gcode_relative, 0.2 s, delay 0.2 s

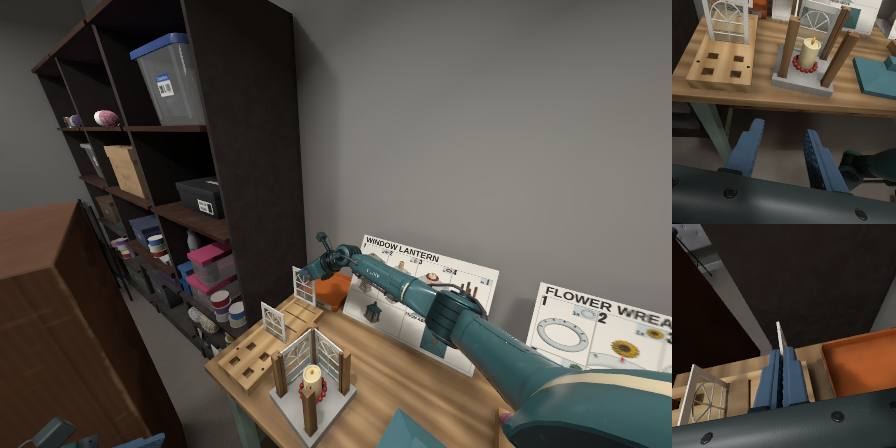R 735 -226 182, 70 43 -56, 50 -86 -3, 2. L 401 131 149, 28 -77 -57, -94 -34 -1, 42. Base. Head -26 23. Camera 112 -41 629, 83 -41 -39, -44 -90 0

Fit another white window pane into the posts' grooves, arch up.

T1 G91 G1 X-12.4 Y3.6 Z22.6 A-0.4 B0.3 C5.4 S0.3
